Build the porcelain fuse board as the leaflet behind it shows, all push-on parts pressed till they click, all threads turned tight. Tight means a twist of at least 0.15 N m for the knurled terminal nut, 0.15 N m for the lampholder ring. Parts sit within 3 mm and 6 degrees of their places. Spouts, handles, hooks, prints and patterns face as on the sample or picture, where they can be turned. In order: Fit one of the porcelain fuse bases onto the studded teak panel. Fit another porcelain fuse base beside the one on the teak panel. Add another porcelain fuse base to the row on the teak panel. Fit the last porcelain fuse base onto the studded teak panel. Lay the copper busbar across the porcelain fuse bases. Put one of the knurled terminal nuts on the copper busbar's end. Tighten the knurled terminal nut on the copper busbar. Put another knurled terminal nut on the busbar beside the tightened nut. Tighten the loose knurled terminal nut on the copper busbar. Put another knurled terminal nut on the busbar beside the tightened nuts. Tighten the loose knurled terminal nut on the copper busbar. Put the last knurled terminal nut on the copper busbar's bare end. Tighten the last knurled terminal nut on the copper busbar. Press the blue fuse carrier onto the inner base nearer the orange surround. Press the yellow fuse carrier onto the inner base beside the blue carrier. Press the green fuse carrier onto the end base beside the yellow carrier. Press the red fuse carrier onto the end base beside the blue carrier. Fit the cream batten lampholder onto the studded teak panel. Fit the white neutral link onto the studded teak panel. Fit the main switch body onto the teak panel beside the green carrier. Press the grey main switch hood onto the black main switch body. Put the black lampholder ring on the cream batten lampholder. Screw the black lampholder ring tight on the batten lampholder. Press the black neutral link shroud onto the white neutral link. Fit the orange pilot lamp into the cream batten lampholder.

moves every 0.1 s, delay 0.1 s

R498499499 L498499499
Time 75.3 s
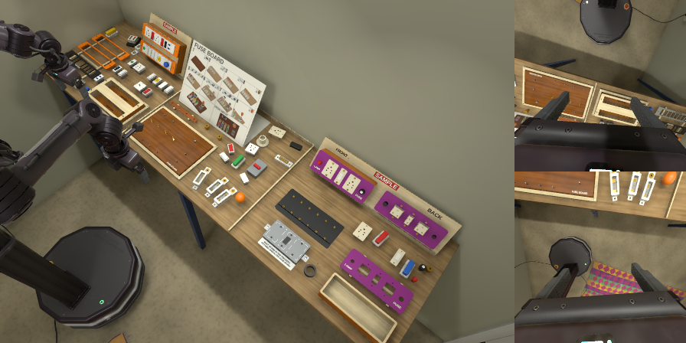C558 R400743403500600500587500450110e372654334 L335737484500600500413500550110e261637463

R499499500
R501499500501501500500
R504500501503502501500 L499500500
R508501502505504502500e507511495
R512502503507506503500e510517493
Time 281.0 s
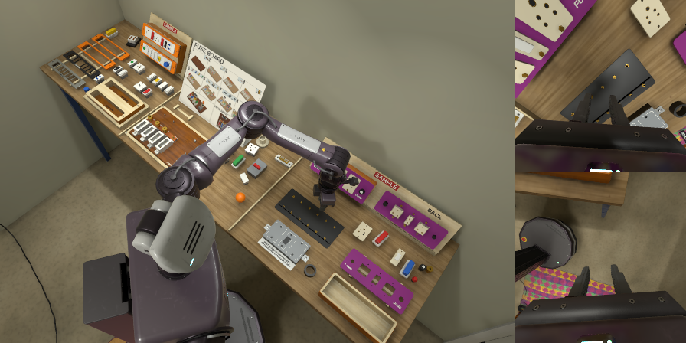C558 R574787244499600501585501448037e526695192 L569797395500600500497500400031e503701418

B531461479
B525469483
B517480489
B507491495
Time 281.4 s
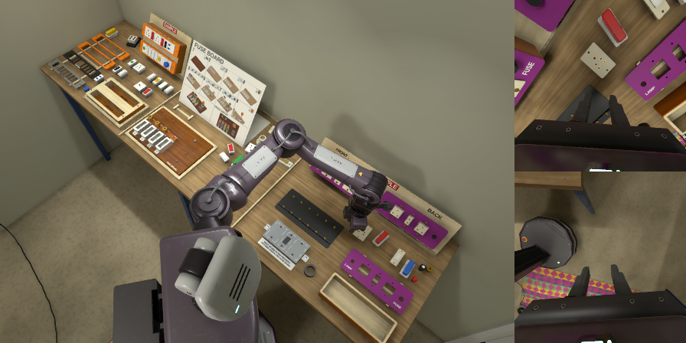C558 R585787226500600501582501443037e534695177 L588796378500600500492500400031e522701405

B505495497
B511490493
B522480487
B531471482
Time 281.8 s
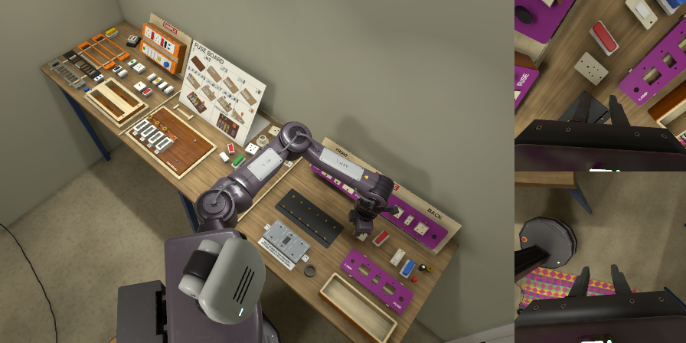C558 R587785222501600500581499442037e538695172 L593796374501600499490499401031e531701400

B538464478
B541461476
B541461476
B537464478
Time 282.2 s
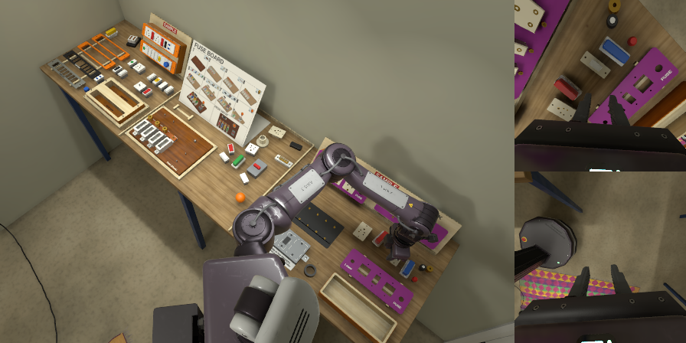C558 R604787198499600501577501436037e549695154 L621797349500600500483500402031e558701381

B532470481
B525477486
B516485491
B506494496
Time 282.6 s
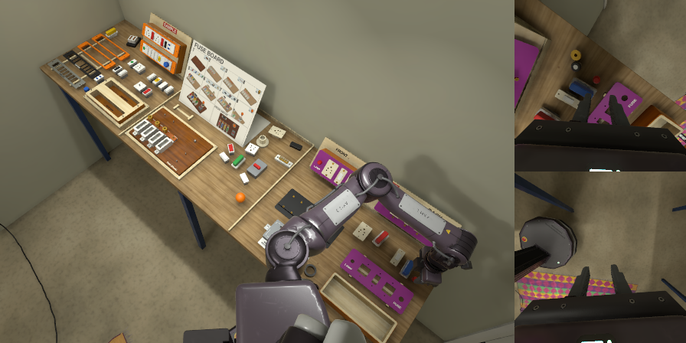C558 R612787184500600501574501433037e555695143 L635796334500600500478500402031e573701371

hold
hold
hold
L501500498
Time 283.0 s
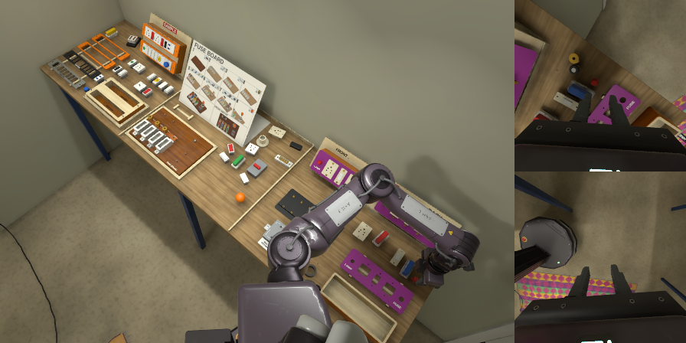C558 R611786185500600500574500433037e555695141 L635796334501600500478500402031e575701369

hold
hold
hold
hold
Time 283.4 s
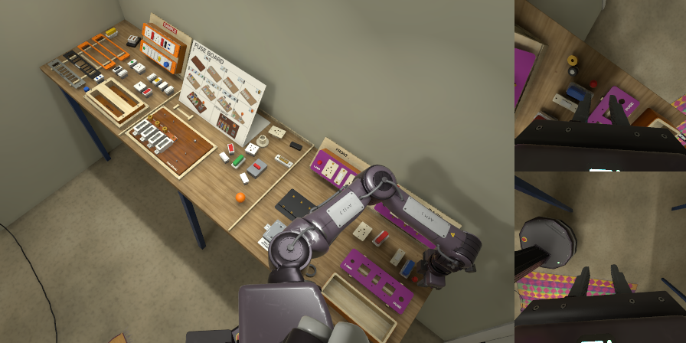C558 R612787183500600501574501432037e556695141 L636796333500600500478500402031e576701368

hold
L509499512
L520500524500499500500
L528503533
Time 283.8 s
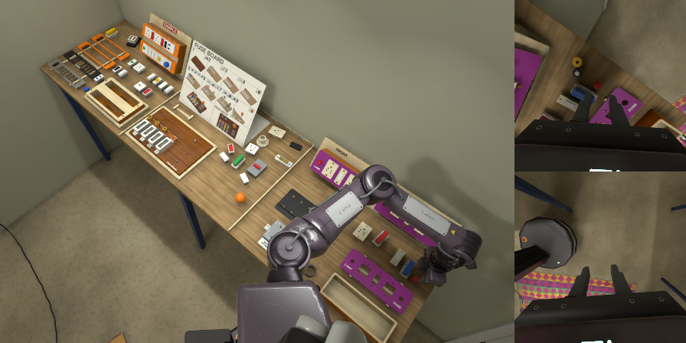C558 R612786184500600501574500432037e556695141 L640796338500600500479500402031e577701367

L529506535500499500500
L521511526
L510515514
L502510505
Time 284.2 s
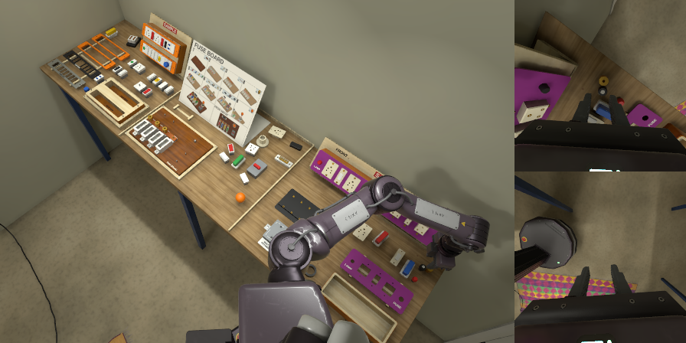C558 R612786184500600500574500433037e556695141 L650801349500600500480500402031e581705361

hold
hold
hold
L505503493
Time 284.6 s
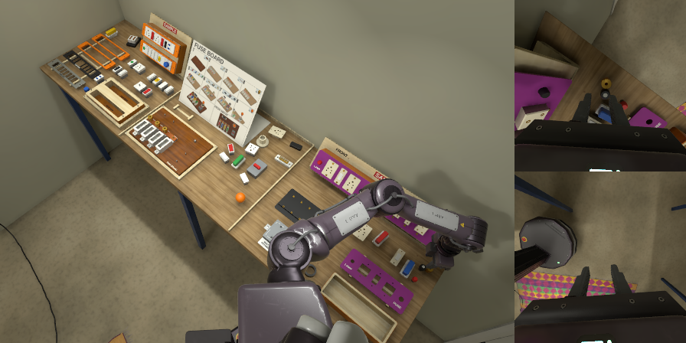C558 R612786184500600500574500432037e556695141 L650802349500600500480500402031e581705360

L511508487
L508514490
L501518497
L498519501
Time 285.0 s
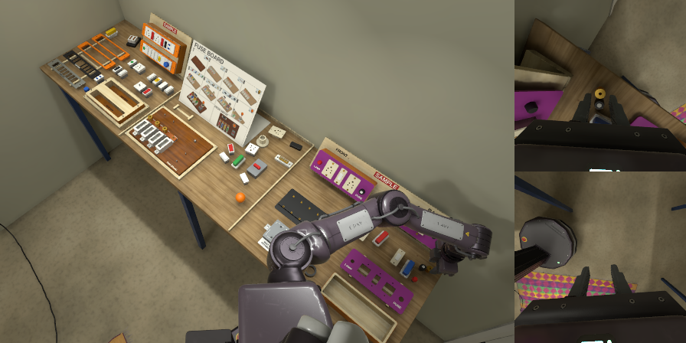C558 R612786183500600501574500432037e556695141 L654808346500600500480500402031e585709353

L497516501
L497509501
hold
hold
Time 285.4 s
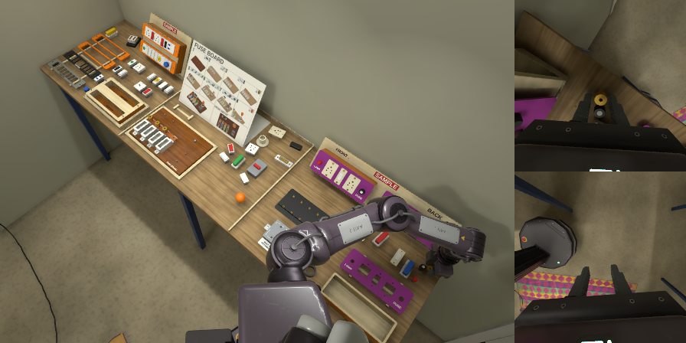C558 R612786184500600500574500432037e556695141 L654812346500600500480500402031e585712352

L498499500500500500469
L498499500
hold
hold
hold
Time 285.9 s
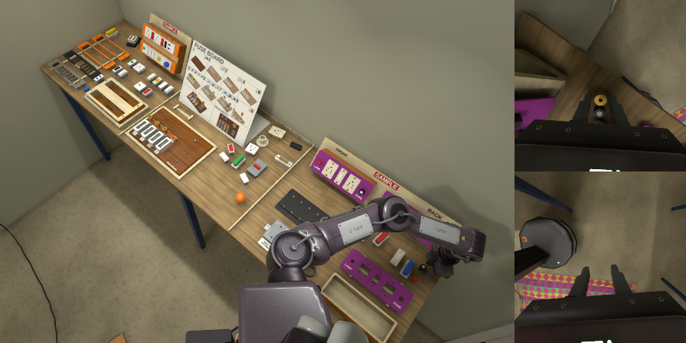C558 R612786184500600501574500432037e556695141 L654812346500600500480500402021e585712352

hold
hold
hold
L498488500
L498477501
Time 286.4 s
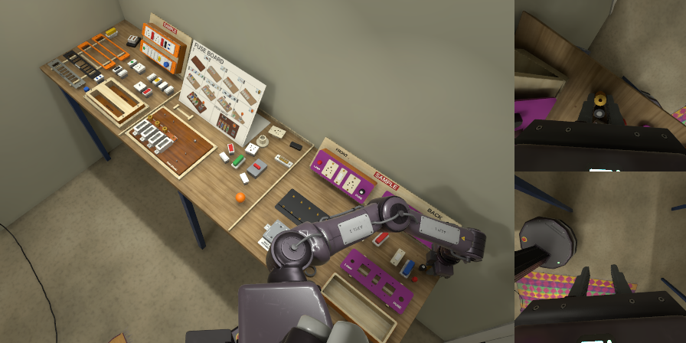C558 R612786184500600501574500432037e556695141 L653811346500600500479500402020e585711353

L499470501
L496469500500498500500
L487467501500489500500
Re504500503 L477468503500478500500e486481524
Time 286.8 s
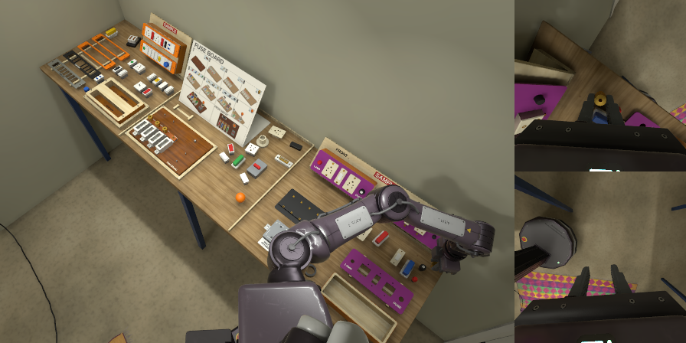C558 R612786184500600501574500432037e556695141 L652797346500600500487500401020e582704359

Re504501502 L468479504500467500500e481482528
L460493504500460501500e478490528
L457500504499457501500e475498528
L459500504499456500500e474498526
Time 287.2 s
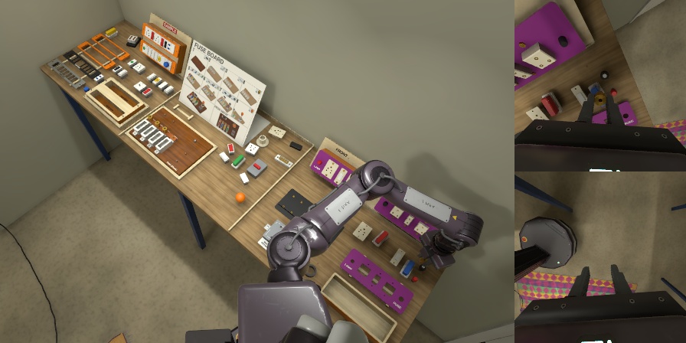C558 R612786184500600501574500432037e556696141 L636792347500600500542500409020e571698373

L459499504500456500500e475498522
L458500504500456501500
L458500503500456501500
L459499503500455500500
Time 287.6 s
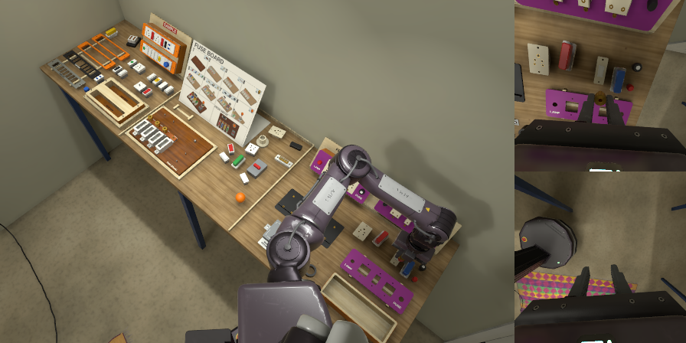C558 R612786184500600501574500432037e556695141 L618792349500600500589500454020e558699384

L459499504500455500500
L458500504499456500500
L459500503499458500500
L462499503500460501500
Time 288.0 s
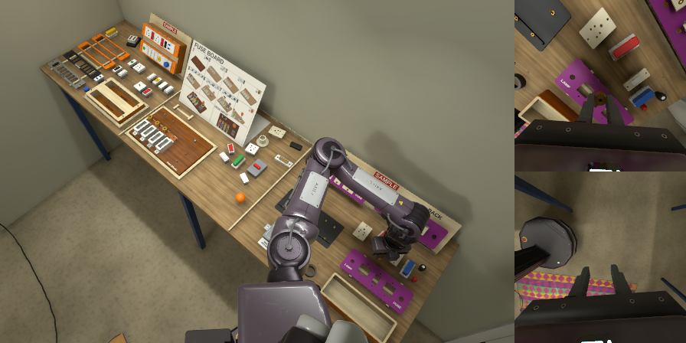C558 R612786184500600500574500432037e556695141 L601792351501600500598499519020e543702391

L470499503500468501500
L480500502500478500500
L490500500500488500500
hold
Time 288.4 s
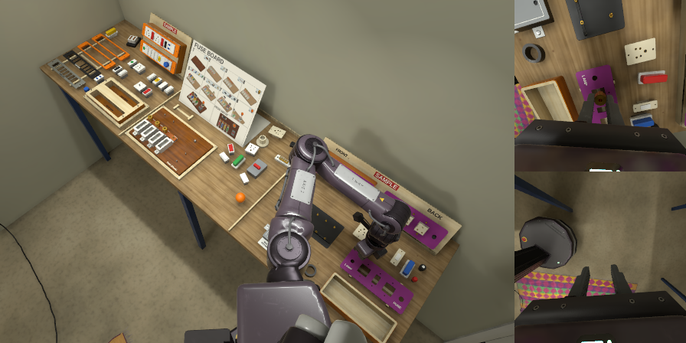C558 R612786184500600500574500432037e556695141 L591792352500600500585500552020e535703393

L499499500
hold
B500500501
B496505510
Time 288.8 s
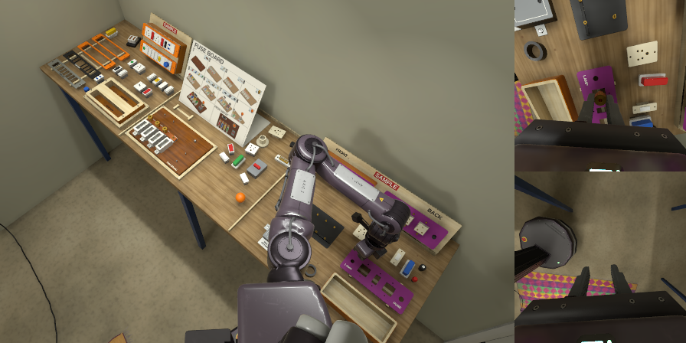C558 R612786184500600500574500433037e556695141 L591792352500600500585500552020e535703394

B490512527
B484520545
B479525556
B477527560
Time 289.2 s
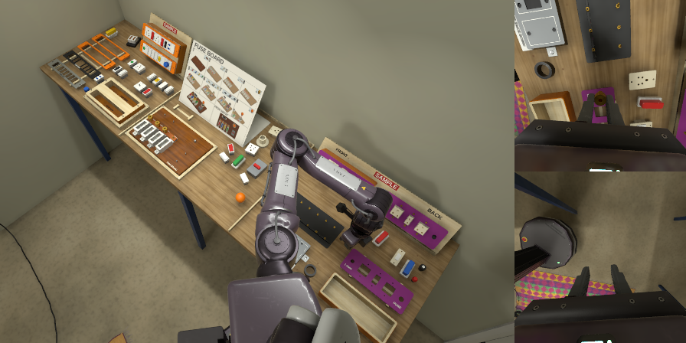C558 R614787204500600501581501442037e563695155 L574792368500600500578500562020e512703404

B478525558
B482521548
B488514532
B496506514
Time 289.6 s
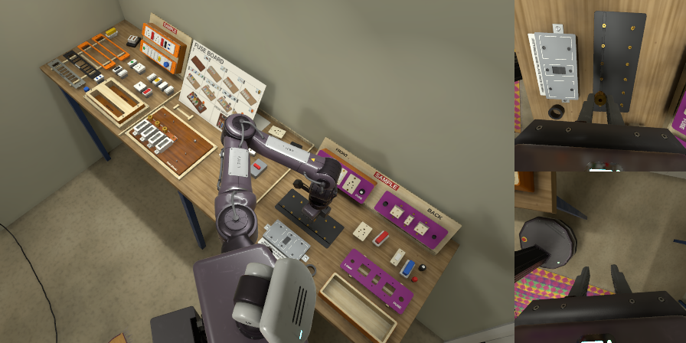C558 R612786231500600500589500454037e570695174 L548792388501600500569500573020e483703412

B498505511
B495512525
B490522544
B486529556
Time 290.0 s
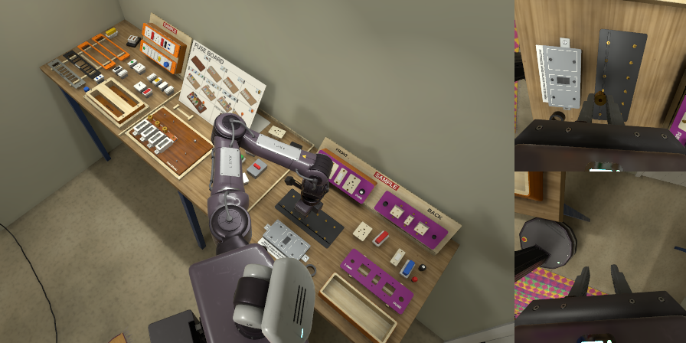C558 R614788242499600501592501461037e574695185 L538792394499600501563500578020e469703416

B485532561
B486531558
B488526549
B492517533
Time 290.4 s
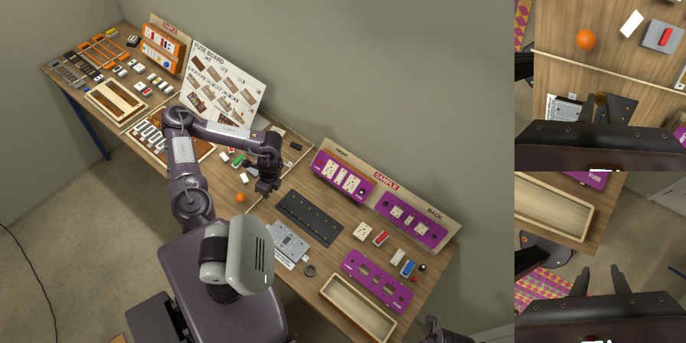C558 R605785278500600500597500478037e578695212 L504793414501600499549500587020e435703421

B497507515
B499505511
B498512524
B496523542
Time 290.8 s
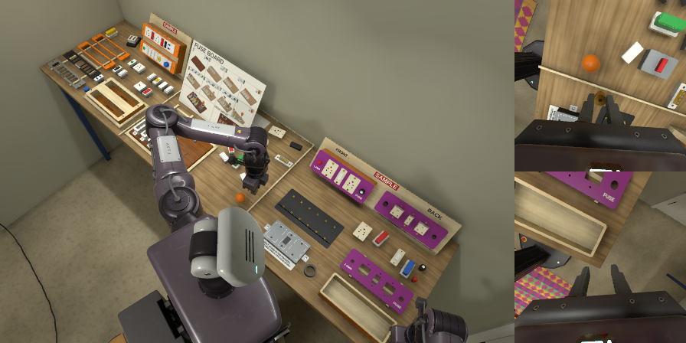C558 R605787284499600501598501482037e579695217 L498792415500600501545500589020e429703422

B495532556
B494536561
B494534559
B495528549
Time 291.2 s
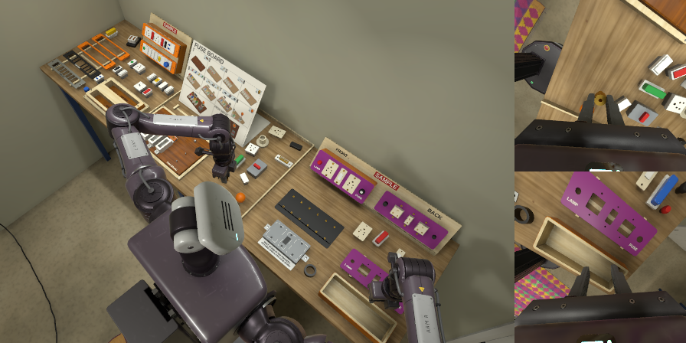C558 R591786322500600500600500501037e580695252 L461793431500600499527501596020e392703421

B496519533
B498508514
hold
hold
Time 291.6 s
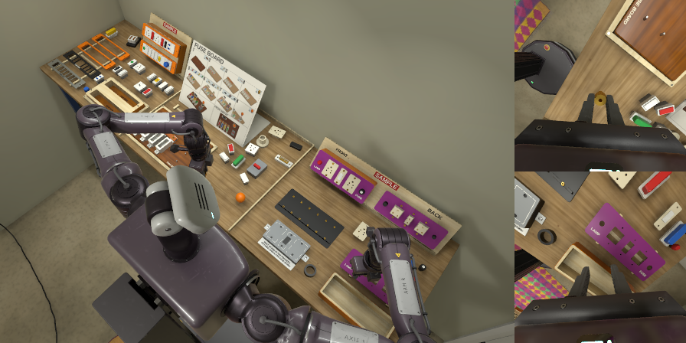C558 R586786332500600500600500507037e579695262 L450792433500600500521500598020e381703421

hold
hold
hold
hold
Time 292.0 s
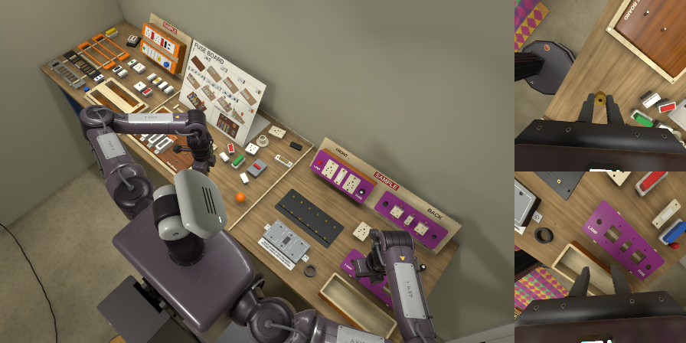C558 R586786332500600500600500507037e579695262 L451792433500600500521500598020e381703420

hold
hold
L494499508500490500500
L486499518500479500500
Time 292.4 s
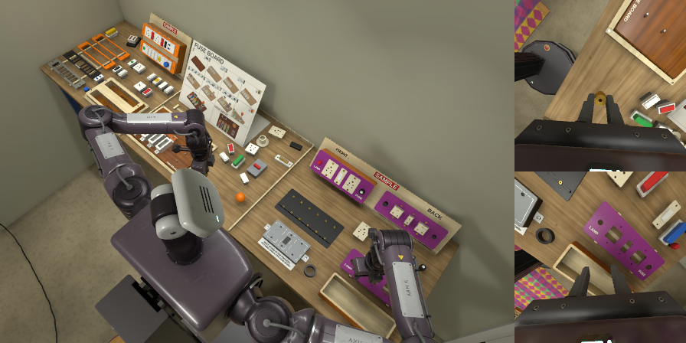C558 R587786332500600500600500507037e579695262 L450792434500600500515500599020e381703420

L478500527500469500500
L474500533500462500500
L473499536500460500500
L473499536501459500500
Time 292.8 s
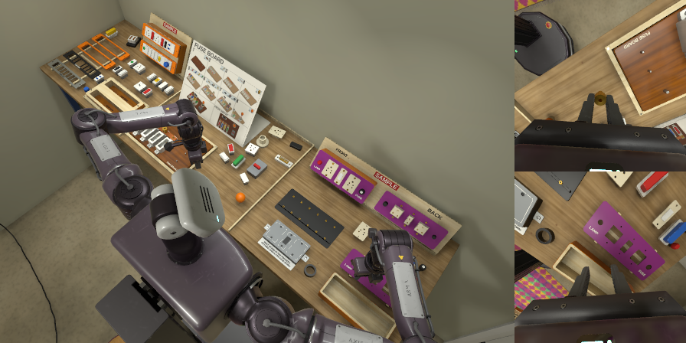C558 R586786332500600500600500507037e579695262 L440792448500600500463500593020e376703417

L473499536501459500500
L473499536500459500500
L473499535500459500500
L474499535500460500500
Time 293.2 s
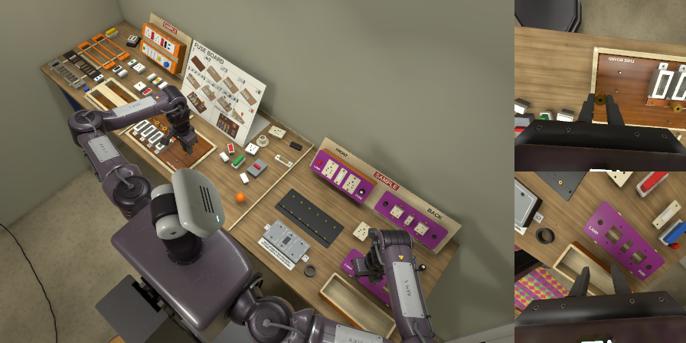C558 R586786332500600500600500507037e579695262 L428792464500600499415500553020e376704416

L474499536501460500500
L474499536501459501500e512499510
L473499535500459501500e516497511
L474499535500460500500
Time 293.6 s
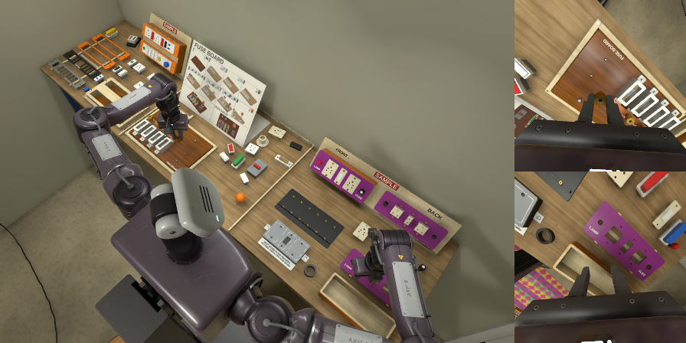C558 R586786332500600500600500507037e579695262 L416792480500600499400500494020e380703420

L477506531501464500500
L482513524501471500500
L489518514501483500500
L495518505501493500500
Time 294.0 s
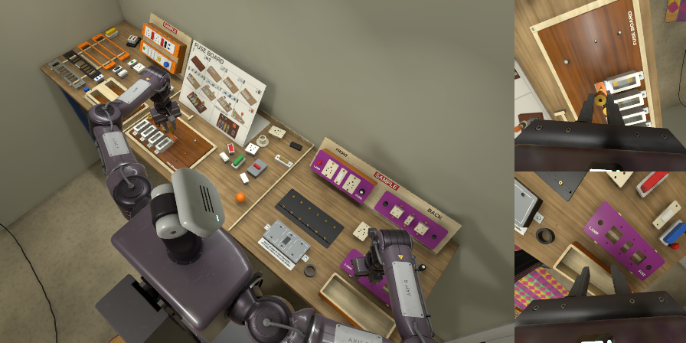C558 R586786332500600500600500507037e579695262 L408798492500600500412500452020e388706424

L498511500
hold
hold
hold
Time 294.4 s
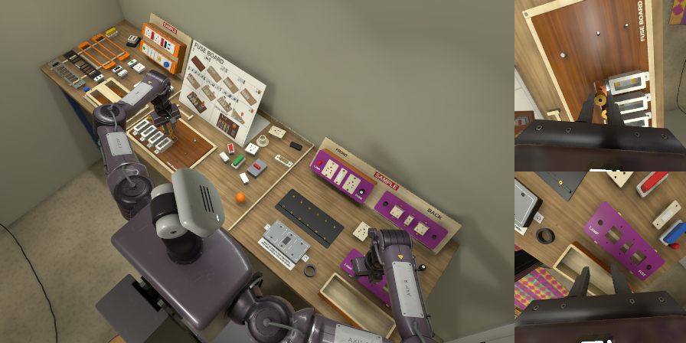C558 R586786332500600500600500507037e579695262 L408801492500600500413500451020e389707425

hold
L501499498
L502498498
hold
hold
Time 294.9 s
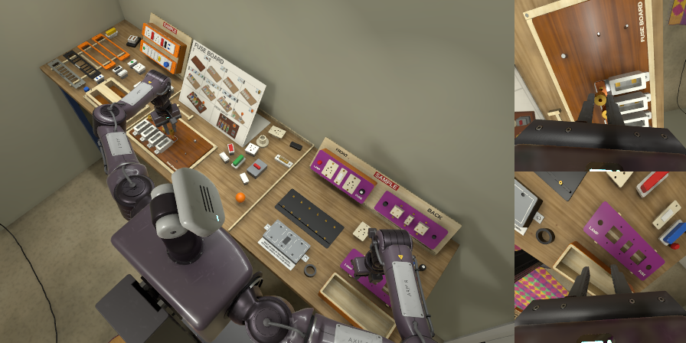C558 R586786332500600500600500507037e579695262 L408801492500600500413500451020e389707425

hold
L500500494499500500500
L501501491
L501504493
L500506497
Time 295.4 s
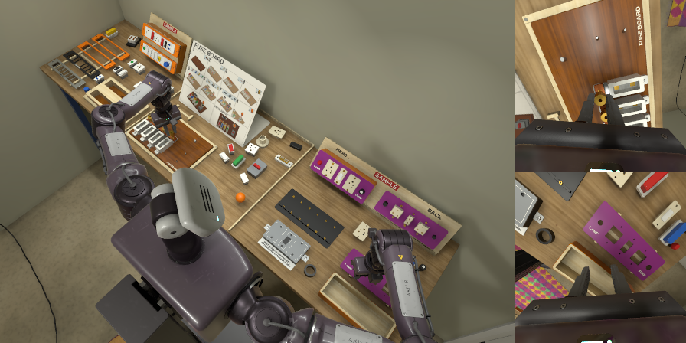C558 R586786332500600500600500507037e579695262 L409802490500600499413500451020e387707424

L500504499
hold
L500503499500500501500
hold
